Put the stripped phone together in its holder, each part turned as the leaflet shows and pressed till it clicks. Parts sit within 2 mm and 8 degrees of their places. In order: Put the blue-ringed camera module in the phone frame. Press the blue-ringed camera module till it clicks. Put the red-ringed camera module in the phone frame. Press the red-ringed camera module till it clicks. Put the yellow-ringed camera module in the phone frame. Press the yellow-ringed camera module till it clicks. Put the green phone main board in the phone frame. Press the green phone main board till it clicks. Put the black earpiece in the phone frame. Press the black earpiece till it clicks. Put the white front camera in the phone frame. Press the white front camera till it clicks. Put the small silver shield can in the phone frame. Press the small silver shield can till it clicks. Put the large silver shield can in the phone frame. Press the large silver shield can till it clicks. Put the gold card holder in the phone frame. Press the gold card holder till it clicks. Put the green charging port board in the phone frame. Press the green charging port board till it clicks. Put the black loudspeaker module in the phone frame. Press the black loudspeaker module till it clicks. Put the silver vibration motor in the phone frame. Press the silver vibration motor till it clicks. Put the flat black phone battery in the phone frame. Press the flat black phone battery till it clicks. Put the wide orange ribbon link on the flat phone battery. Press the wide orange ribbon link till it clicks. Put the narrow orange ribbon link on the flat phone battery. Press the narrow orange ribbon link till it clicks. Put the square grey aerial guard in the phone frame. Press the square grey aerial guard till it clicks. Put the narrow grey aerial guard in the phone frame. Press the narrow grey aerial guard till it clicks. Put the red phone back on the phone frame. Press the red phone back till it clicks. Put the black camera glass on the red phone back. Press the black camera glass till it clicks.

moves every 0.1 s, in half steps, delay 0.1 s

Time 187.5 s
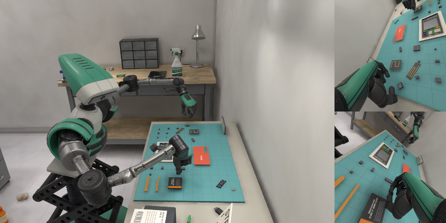C524 R506673490501600499505501600000t518535606i519555608m506545563r490542556l478541551e436644436 L527667614499600500444499583016t517475607i517431607m506456574r490460566l479461560e439626667

R477498549500434500500e546500538
R475500549500436502500
R477500549500436502500
R477500549500434500500
R477498551500434500500e543494551
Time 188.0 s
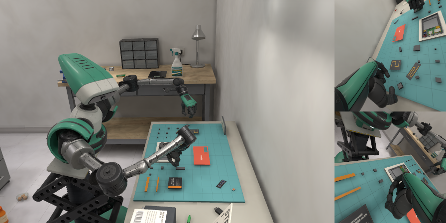C524 R500673504501600500446500584000t518535606i519555608m506545563r490542556l478541551e448645448 L527667614499600500444499583016t517475607i517431607m506456574r490460566l479461560e439626667

R475498551498436500500e540474548
R475502551498436500500e535460545
R477504549500436502500e533454546
R478506544500440502500e527456545
R481510540500446500500e522464542
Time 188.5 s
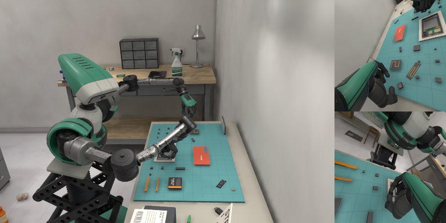C524 R493674518500600500407500538000t518535606i519555608m506545563r490542556l478541551e457636460 L527667614499600500444499583016t517475607i517431607m506456574r490460566l479461560e439626667

R485512530500458500500e517470535
R487518524500470500500e510480524
R495514514500484500500e506484515
R497512505e501490506
R500506500
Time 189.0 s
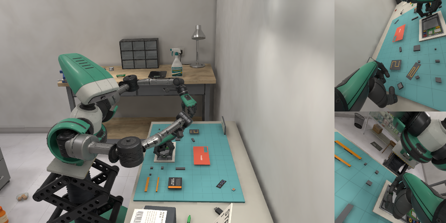C524 R490678524500600500400500509000t518535606i519555608m506545563r490542556l478541551e460630466 L527667614499600500444499583016t517475607i517431607m506456574r490460566l479461560e439626667

R500502500
hold
hold
hold
R500502498
R500506498502500500500
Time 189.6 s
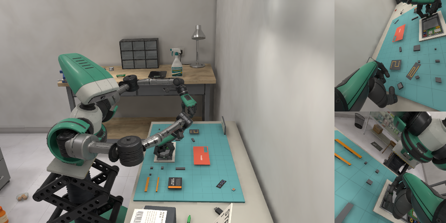C524 R490678524500600500400500509000t518535606i519555608m506545563r490542556l478541551e460630466 L527667614499600500444499583016t517475607i517431607m506456574r490460566l479461560e439626667

R500510498
R500508500
R500508500
R500506500
R500504500
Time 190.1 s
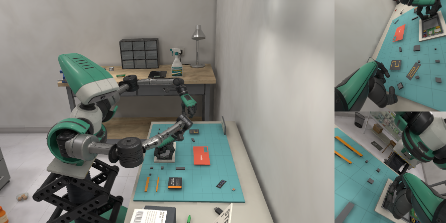C524 R490681524500600501400500509000t518535606i519555608m506545563r490542556l478541551e460632466 L527667614499600500444499583016t517475607i517431607m506456574r490460566l479461560e439626667

R498502500
hold
hold
Rt501505498i501495497r500501500
Rt500502499i500498499
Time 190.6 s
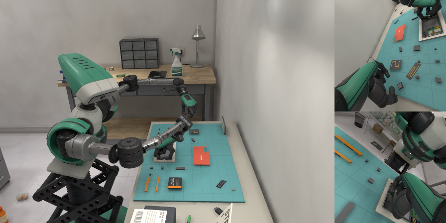C524 R490681524500600501400500509000t518535606i519554608m506545563r490542556l478541551e460632466 L527667614499600500444499583016t517475607i517431607m506456574r490460566l479461560e439626667

Rt500499500i500501500r500499500
Rt500498500i500502500r500499500
Ri500503500
Rt500497500i500503500
Rt500498500
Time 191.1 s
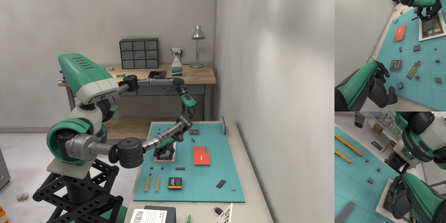C524 R490681524500600501400500509002t518533606i519557608m506545563r490542556l478541551e460632466 L527667614499600500444499583016t517475607i517431607m506456574r490460566l479461560e439626667

Rt499500500
Rt500501500
R500496500
R500494500
Ri499503500m500499503r500499502l500499501
Rm500499507r500497503l501498505
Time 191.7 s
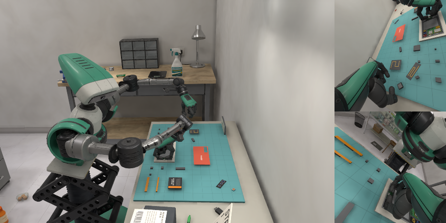C524 R490681524500600501400500509003t518533606i519558608m506545563r490542556l478541551e460631466 L527667614499600500444499583016t517475607i517431607m506456574r490460566l479461560e439626667

Ri499502500m500498507r500499506l500499504
Rm500500506l500499503
Rt500503500i500497500m500500505r500501506l500499505
R500498500500500502500t500505500i501495500
R500498502501500504500r500500503l501500503
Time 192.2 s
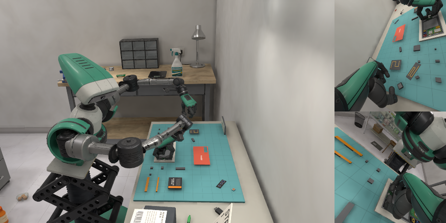C524 R490681524500600501400500509002t518534606i518559608m506543573r490540564l478539558e460632466 L527667614499600500444499583016t517475607i517431607m506456574r490460566l479461560e439626667

R501500504501500506500i501495500
R501500504501500506500i500495500
R501500504501500504500t500501500i500495500
R500500502499500504500t500502500i500497500
R499500502499500506500t500504500
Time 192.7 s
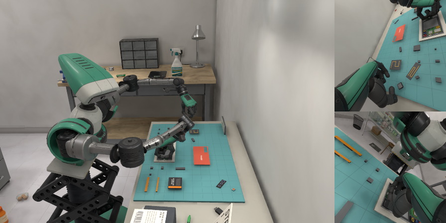C524 R491681525496600502400496509000t518538606i519552608m506543574r490540566l479539559e461633468 L527667614499600500444499583016t517475607i517431607m506456574r490460566l479461560e439626667

R499500502501500506500t500504500
R500500502t500501499i500498499
Rt500503498i501496498m500500498r500500498l500500499
R500504500t500505496i501494496m500500497r500500497l500500497
R500508500t501506496i502493496m500500497r500500497l501500497
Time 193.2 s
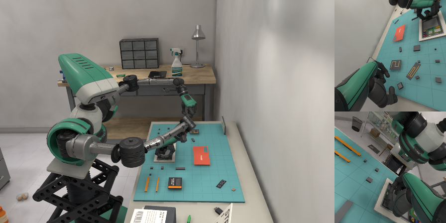C524 R490681525492600502401492509000t518540606i519551608m506543573r490540565l479539559e461633469 L527667614499600500444499583016t517475607i517431607m506456574r490460566l479461560e439626667

R500510500i501494497m500500497r500500497
R498514500m500500497r500500497l501501498
R500516498m500500497r500500497l500500498
R500520500m500500497r500500497l500500498
R500524500m500500497r500500497l500500498
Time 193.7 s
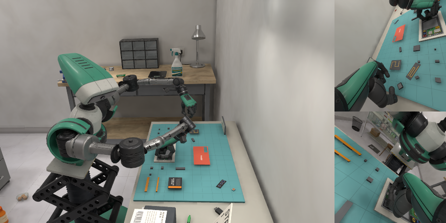C524 R490682525493600502401493509000t517540604i520550606m507543568r490540560l479539555e461634469 L526667614499600500444499583016t517475607i517431607m506456574r490460566l479461560e439625667

R500526500m500500497l500501498
R502500500m500500497r500501498l500501498
R502500501m500501498
Rl500501499
Rm500501499r499501499
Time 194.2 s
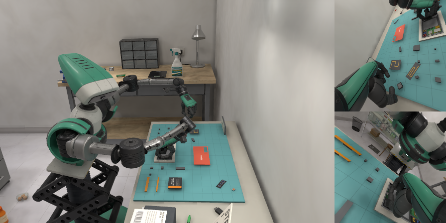C524 R490682525492600502401492509000t517540605i519550607m507544563r491541557l479540552e461634469 L527667614499600500444499583016t517475607i517431607m506456574r490460566l479461560e439626667

Rl500501499
Rr499501499
R500502502r500501499
R500490502t501501501i500498500r500502499e500482502
R500482502t501501500i500499499m500500502r500500501l501500501e499470502
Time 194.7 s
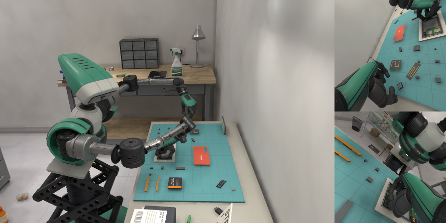C524 R490681525492600502401492509000t517540605i519550607m507545563r490542556l478542551e461633469 L527667614499600500444499583016t517475607i517431607m506456574r490460566l479461560e439626667

R500484500m500499503r500499503l501499503
Rm500499504r500499503
Ri501498499r500500502l500499502
Rt501501500m500500502r500500501
R500494500498502500500t501500500i500499499r500500501l500500501 L500500500
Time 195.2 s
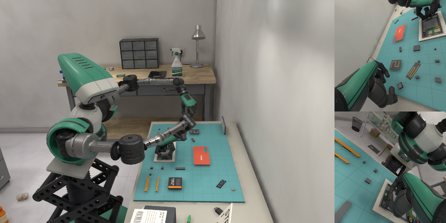C524 R491679526493600502401492509000t517540605i520551608m507544567r490542559l478540554e461630469 L527667614499600500444499583016t517475607i517431607m506456574r490460566l479461560e439625667

R500478498498504500500t500497500i499503500m500500503r500500502l500500502 L500502500
R501460494500510500500t500492501i499510501m500500505l501499504
R504448483500530500500t500490501i498513501m500500502r500500502 L498504500
R508444473500548498500t500492501i499511500m500500502r500500502l501499503e479474456 L498508500
R509456467500558498500t500496500m499500503r500500502l500500502e473478445 L500508498
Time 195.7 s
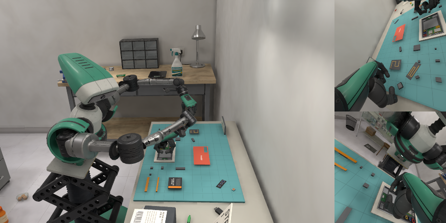C524 R491670523493600502403493525007t517531606i518562608m507544571r490542562l479539558e458626464 L527668615499600500444499583016t517475607i517431607m506456574r490460566l479461560e439626667

R511470467500562500500i500502500r500500502e465488440 L500506498
R511480467500562500500m500500502l500500501e461494439 L500506500
R510486465500562498500i500499500r500499501e457494438 L499508502
R510492465500562498500r500499501 L498508500
R511494467500564500500 L498506500
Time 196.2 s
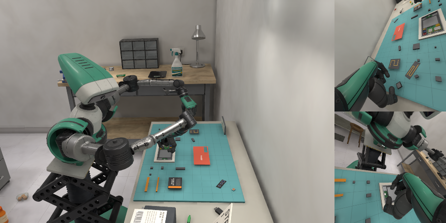C524 R494663514496600505433494574010t517529606i518565608m506543574r490541565l479539560e448624448 L527671615499600500444499583016t517475607i517431607m506456574r490460566l479461560e439626667

R511496467498564500500t500501500r500499501 L500506500
R511498467498562499500e447500451 L500508500
R511500467498562499500e446498455 L498508500
R511500467500562500500e445496460 L498508500
R509498467500562500500 L500506500
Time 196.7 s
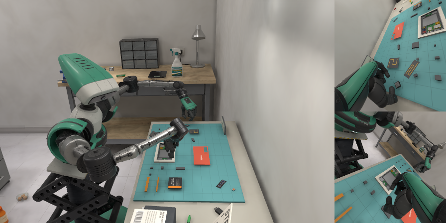C524 R498663505499600504487496599010t518530606i518565608m506543574r490540566l479539560e434624435 L527672615499600500444499583016t517475607i517431607m506456574r490460566l479461560e438627667

R509500467498564500500 L498508500
R511500467498564500500 L498508500
R513500466498562500500 L500508500
R511500467498562500500 L500508502
R511498467498564500500e463494482 L500506502
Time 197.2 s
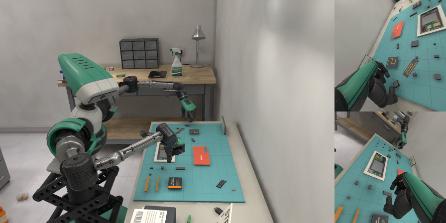C524 R501663495501600503545497589009t518530606i518565608m506543574r490540566l479539560e421625428 L526675615499600500444499583016t517475607i517431607m506456574r490460566l479461560e438628668

R511498467498564500500 L498506500
R511498467498564500500 L498508500
R511500467498564500500 L500508500
R513500468498562500500 L500508500
R512500471499556502500 L500508500
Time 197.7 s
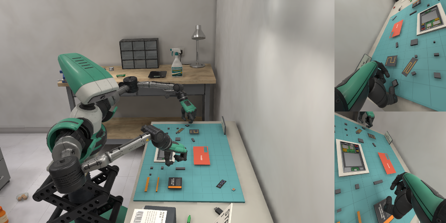C524 R504663486501600501587498548009t518530606i518565608m506543574r490540566l479539560e414624425 L526677615499600500444499583016t517475607i517431607m506456574r490460566l479461560e438628668

R508500473499550502500 L500506500
R508498480498540500500e503486505 L500504500
R505498486498530500500e505490503 L498502500
R502498491498518500500e505494503 L498502500
R501502494498510500500
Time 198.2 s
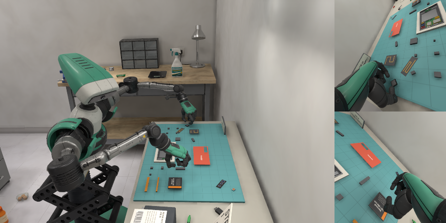C524 R506663480500600500599500512009t518530606i518565608m506543574r490540566l479539560e414623426 L526679615499600500444499583016t517475607i517431607m506456574r490460566l479461560e438629668

L500500500
hold
hold
R500498500
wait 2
L500500500
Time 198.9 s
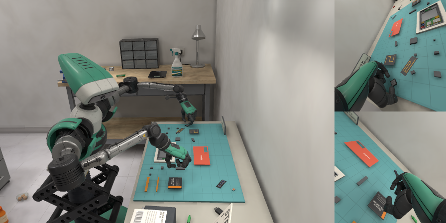C524 R506663480500600500600500510009t518530606i518565608m506543574r490540566l479539560e414622426 L526679615499600500444499583016t517475607i517431607m506456574r490460566l479461560e438629668

L501508498
L501518498
L501518498
L500514498
L500508500
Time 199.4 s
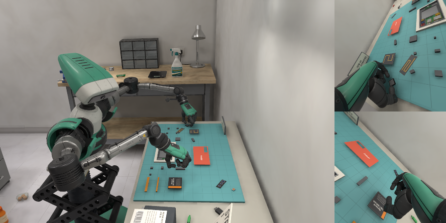C524 R506663480500600500600500510009t518530606i518565608m506543574r490540566l479539560e414622426 L527682614499600500444499583016t517475607i517431607m506456574r490460566l479461560e439629667

hold
L500500500
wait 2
Lt501495500i501505501
hold
Li500505500
Lt500498500i500506500
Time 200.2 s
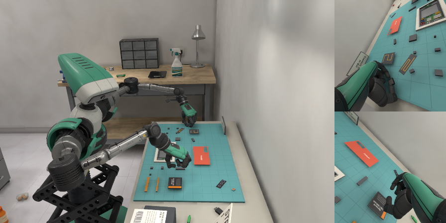C524 R506663480500600500600500510009t518530606i518565608m506543574r490540566l479539560e414622426 L527683614499600500444499583010t518471607i518436608m506456574r490460566l479461560e439630667

Li501506500
Lt500498500i501506500
Lt500501499i500501499
Lt500498498i500503497m500500499r500500499l500500499
Lt500497498m500500497r500500497l500500497
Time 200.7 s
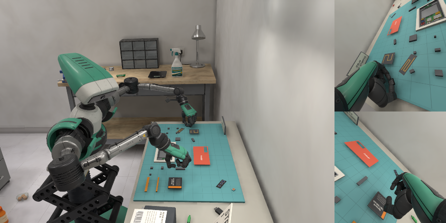C524 R506663480500600500600500510009t518530606i518565608m506543574r490540566l479539560e414622426 L527683614499600500444499583007t518470607i518440608m506456574r490460566l479461560e439630667

Lt501495498i501505498
Li501506498m500500497r500500497l501500497
Lt500495498i501507497m500500497r500500497
Lt500495497i501508496m500500497r500500497l501499498
hold
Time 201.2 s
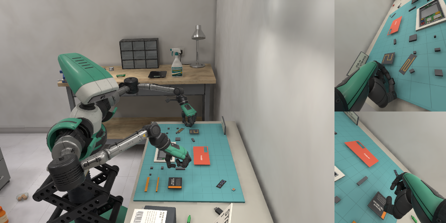C524 R506663480500600500600500510009t518530606i518565608m506543574r490540566l479539560e414622426 L527683615499600500444499583006t518469607i518439609m506456569r490460561l479461556e439630667

Lm500500497r500500497l500500498
L500496500
L500488500m500500497r500499497l500500498
L497476495
L492462485500504500500m500499497l500499499
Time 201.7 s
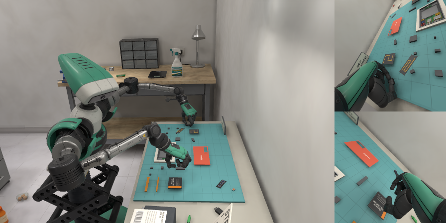C524 R506663480500600500600500510009t518530606i518565608m506543574r490540566l479539560e414622426 L527680614499600500444499583006t518469607i518439609m506456565r491459557l479460552e439629667

L482458465500508500500r499499499l500499499
L469466438500514500500
L459478415500518500500e512484491
L457488405500520500500r500498499l500499499e516486488
L454496402500520500500e521490485
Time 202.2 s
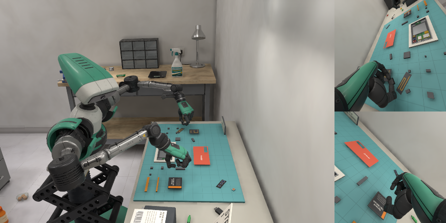C524 R506663480500600500600500510009t518530606i518565608m506543574r490540566l479539560e414622426 L518673596500600501456499590007t518469607i518439609m506455563r490458556l478459551e441626666

L452498400500522500500e526486479
L452500402500522500500
L454498402498522500500
L454500402498520500500
L452500400498520500500e540486460
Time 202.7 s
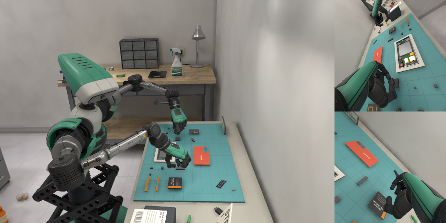C524 R506663480500600500600500510009t518530606i518565608m506543574r490540566l479539560e414622426 L506673569500600501475499597007t518469607i518439609m506455563r490457556l478458551e450623658

L452500400500522500500e541484455
L454498402500522500500e543484447
L452498402498522500500e540486445
L452500400498520500500e541490439
L455506406500520500500e539494437
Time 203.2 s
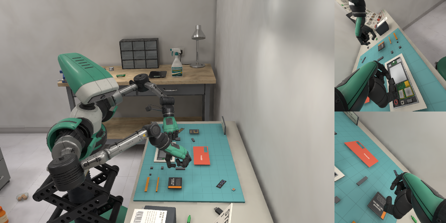C524 R506663480500600500600500510009t518530606i518565608m506543574r490540566l479539560e414622426 L492673542499600501495499600006t518469607i518439609m506455563r490457556l478458551e462619643

L461506415498518500500e534494434
L467514432498514500500
L476522452498510500500
L486522475498506500500
L494518491
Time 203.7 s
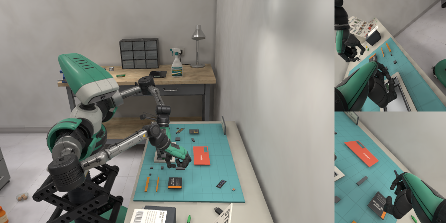C524 R506663480500600500600500510009t518530606i518565608m506543574r490540566l479539560e414622426 L485677526499600500507500600006t518469607i518439609m506455563r490457556l478458551e468620630

L500510498
L500504500500500498500
hold
hold
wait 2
L500502500
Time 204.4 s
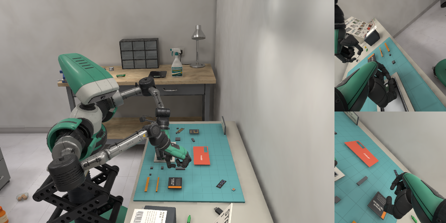C524 R506663480500600500600500510009t518530606i518565608m506543574r490540566l479539560e414622426 L485679526500600500507500600006t518469607i518439609m506455563r490457556l478458551e468620630

L500506500500502500500
L500510500500504500500
L500510500
L500506500
L500502500
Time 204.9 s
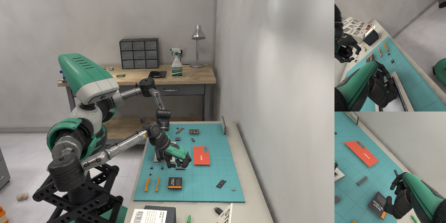C524 R506663480500600500600500510009t518530606i518565608m506543574r490540566l479539560e414622426 L485681526500600500509500600007t518469607i518439608m506455563r490457556l478458551e469622630

hold
L500500500
hold
hold
Lt498495497
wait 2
